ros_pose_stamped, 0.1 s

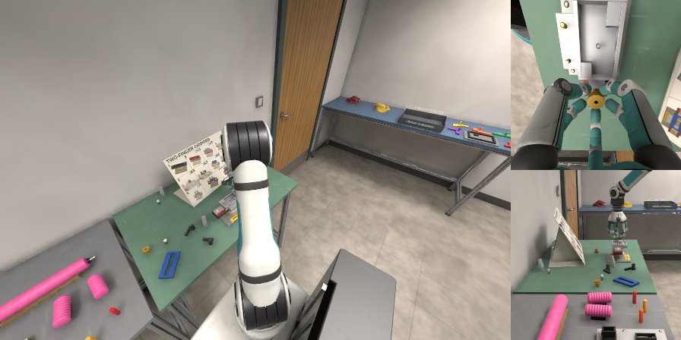R 448 -359 110, 0 0 -100, 52 -85 0, 33, tips 0 -25 147, 23 -7 147, 14 19 147, -15 20 146, -23 -8 146. Base. Camera -7 116 771, 47 -62 -63, -80 -60 0
pose: {position: {x: 0.4481, y: -0.3588, z: 0.1099}, orientation: {x: 0.962, y: 0.272, z: 0.000, w: 0.001}}
gripper: {position: 0.0330}
thumb: {thumb_x: 0.0000, thumb_y: -0.0246, thumb_z: 0.1468}
index: {index_x: 0.0231, index_y: -0.0074, index_z: 0.1468}
middle: {middle_x: 0.0143, middle_y: 0.0194, middle_z: 0.1467}
ring: {ring_x: -0.0148, ring_y: 0.0199, ring_z: 0.1463}
little: {little_x: -0.0231, little_y: -0.0077, little_z: 0.1464}
base: {forward: 0.0000, left: 0.0000, turn_left: 0.000}

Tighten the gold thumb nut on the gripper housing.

pose: {position: {x: 0.4486, y: -0.3585, z: 0.1089}, orientation: {x: 0.874, y: 0.485, z: 0.000, w: 0.000}}
gripper: {position: 0.0328}
thumb: {thumb_x: 0.0000, thumb_y: -0.0244, thumb_z: 0.1469}
index: {index_x: 0.0226, index_y: -0.0076, index_z: 0.1468}
middle: {middle_x: 0.0144, middle_y: 0.0195, middle_z: 0.1468}
ring: {ring_x: -0.0148, ring_y: 0.0201, ring_z: 0.1463}
little: {little_x: -0.0236, little_y: -0.0081, little_z: 0.1464}
